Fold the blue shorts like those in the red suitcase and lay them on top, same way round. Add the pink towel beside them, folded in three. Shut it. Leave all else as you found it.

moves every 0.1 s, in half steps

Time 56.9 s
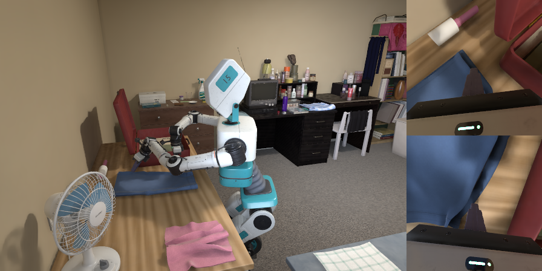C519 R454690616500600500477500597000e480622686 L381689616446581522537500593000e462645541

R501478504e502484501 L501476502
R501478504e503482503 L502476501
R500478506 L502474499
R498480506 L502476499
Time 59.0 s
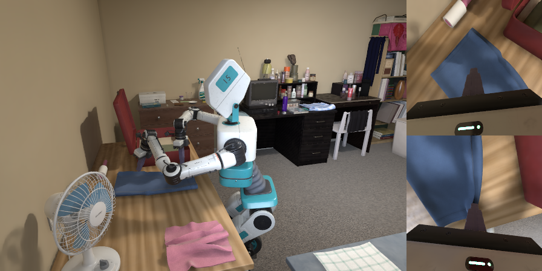C519 R464678607502600496533503594000e480614683 L401674585463590522553500585000e462641510

R518496480499534498500 L543488435493514490500
R516496482500532500500 L550490442495518490500
R516498482500532500500e497484489 L555494445495520490500
R516500482501534498500 L560498449494522492500
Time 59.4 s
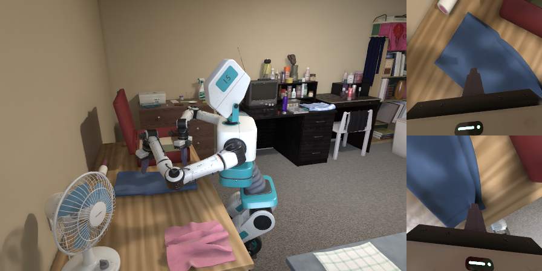C519 R468677603501600495556504582000e479611681 L412671571472593523564500577000e466641498

R515504484501534498500 L565500456493526494500
R515506484500534500500 L569504462495530495500
R515506484502534501500 L573504465495530495500
R513506483502532499500 L572506467495530496500e527496456
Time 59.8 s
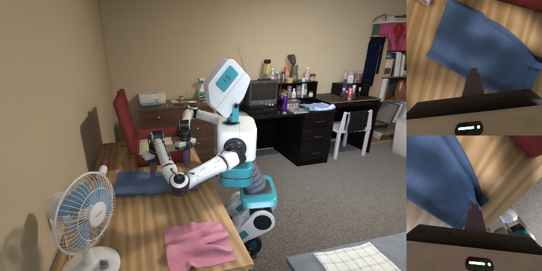C519 R471678599500600496576502565000e477610677 L427672562480595524578501562000e472642487

R513508485502532499500 L571506468495532496500
R512510487502534499500 L571506468495532495500
R513510485502534501500 L572506467495530495500
R513508485502532501500 L572508467495530495500
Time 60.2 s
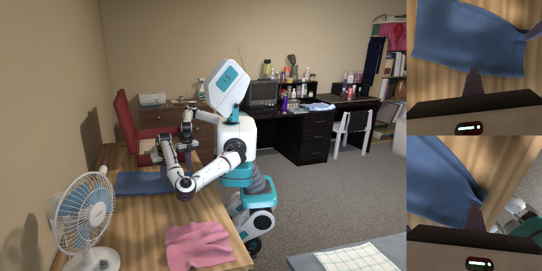C519 R474680596500600498590501543000e476609673 L443673555488596524591501542000e479641478

R513508485502532499500 L570506468497530497500
R510508488502526499500 L557504475497524497500
R507506491502518501500 L540502482497518497500
R503502497502510501500 L521502491499510498500
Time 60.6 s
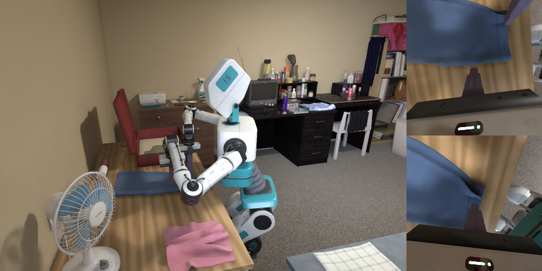C519 R476681593500600500597500524000e475608669 L455674550494597524597501524000e485641471

hold
hold
hold
R500506500
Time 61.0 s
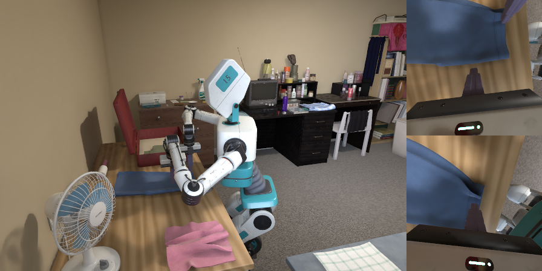C519 R476681593500600500597500523000e475608668 L456674549494597524597500523000e486641471

R500514500
R500522500
R500528500
R500532500498500499500
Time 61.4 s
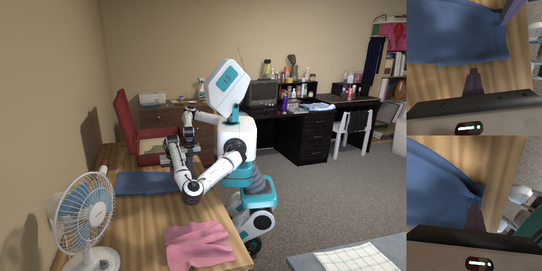C519 R476686593500600500597500523000e474610668 L456674549494597524597500523000e485641471

R500530500
R499528504
R498524508e501504504
R496514520
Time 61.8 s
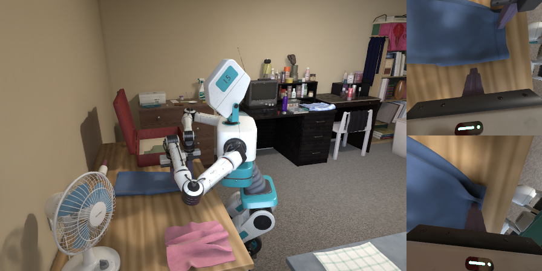C519 R476692594501600499597500523000e474613669 L456674549494597524597500523000e485641471

R494504527
R494502529
R494502529
R493502531
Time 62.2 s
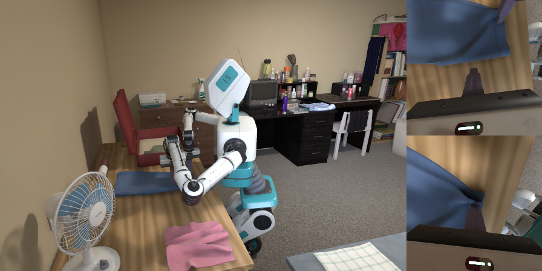C519 R475693600500600499597500523000e476613675 L456674549494597524597500523000e486641471

R495500532
R496500530
R494502529
R493500531
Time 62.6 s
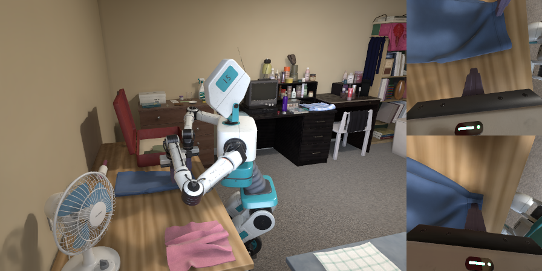C519 R473693607500600499597500523000e479613682 L456674549494597524597500523000e486641471

R496498530
R496490522
R496480515
R497472510
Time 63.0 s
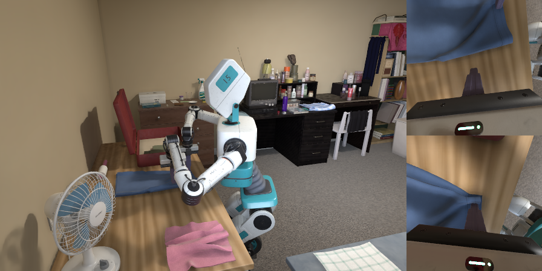C519 R472691612500600499597500523000e481613687 L456674549494597524597500523000e486641471

R500472508
R499476504
R499482502
R499492502
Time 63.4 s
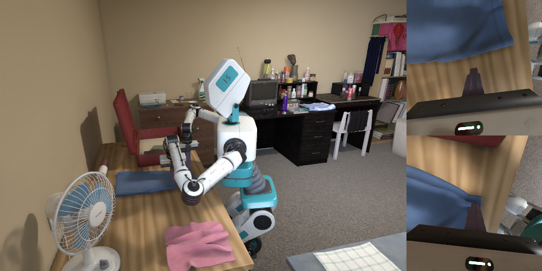C519 R472685613500600499597500523000e483610688 L456674549494597524597500523000e486641471

hold
hold
hold
R497500497498500499500 L507504510
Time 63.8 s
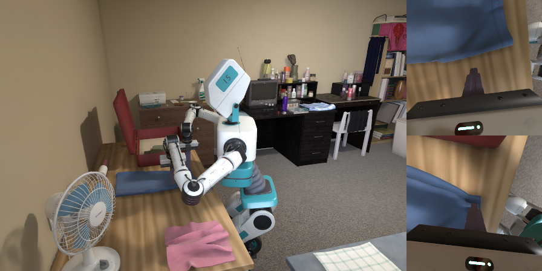C519 R472685613500600499597500523000e483610688 L456674550494597524597500523000e485641471

R493500496494500498500 L514510523
R491498495490500497500 L519514535
R488498492488500499500 L525518545
R486498492488500499500 L528518548
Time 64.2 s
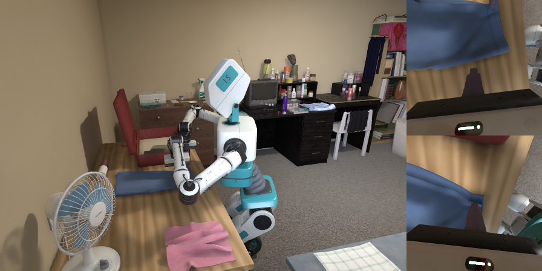C519 R470685612502600492597500523000e484612690 L461678558494597524597500523000e482643475

R485498494488500497500 L528518548
R486498492488500497500 L528518548
R486500492486500498500 L528520548
R484504491486500498500 L528520548
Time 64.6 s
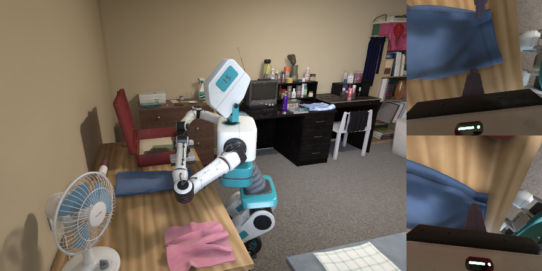C519 R466685610504598482597500523000e486615694 L467682569494597523597500523000e476647483

R484510491490500499500 L528520548
R487516494494500498500 L527524545
R490522497 L526528541
R493520496 L520526531
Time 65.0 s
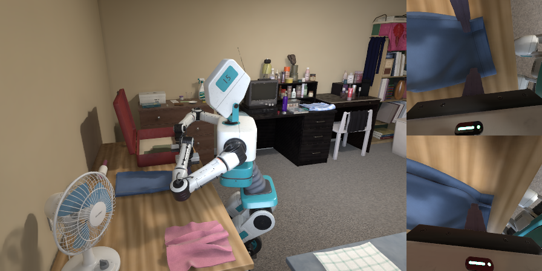C519 R464689609506597478597500523000e486619694 L473687578494597523597500523000e471651493

R495512496 L513522518
R498506499 L506514508
hold
hold
hold
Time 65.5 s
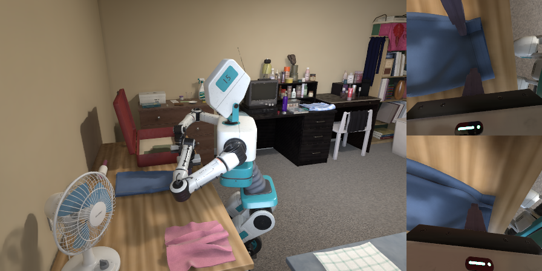C519 R463690609505598478597500523000e485619694 L474690580494597524597500523000e471653495

hold
R500502500 L500502500
R500504500 L500504500
R500508500 L500506500
R501508498 L498508499
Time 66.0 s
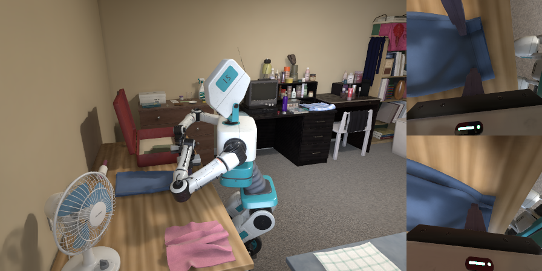C519 R463691609505598478597500523000e485620694 L474691580494597524597500523000e471653495

R501508498 L498508499
R500508500 L500506500
R500506500e501494502 L500506500500502500500
R500506500 L500508500
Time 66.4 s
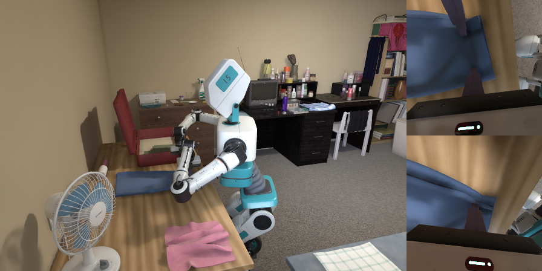C519 R463692609505597478597500523000e485620694 L474692580495597524597500523000e472654494

R500506500 L500508500
R502508501 L500506500
R500506500 L500506500
R500504500
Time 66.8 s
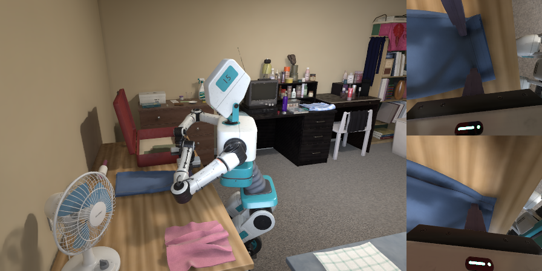C519 R463693609505598478597500523000e485620694 L474693580495597524597500522000e472654494

R500500500 L500500500
hold
hold
hold
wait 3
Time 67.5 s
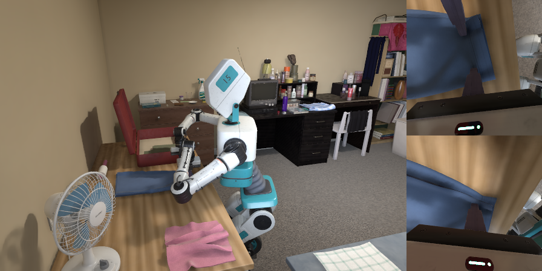C519 R463693609505598478597500523000e485620694 L474693580495597524597500522000e472654494

B492500495
B477500486
R504500501499500502500 B462501477
R506500502 B452501472
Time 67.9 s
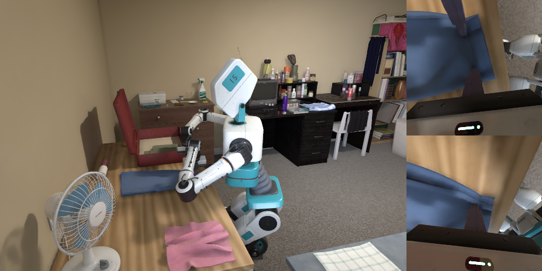C519 R476693612504597478598501518000e498620695 L485693582496597524598500517000e478654496

B450501471
B455501473
B467501479
B483501489
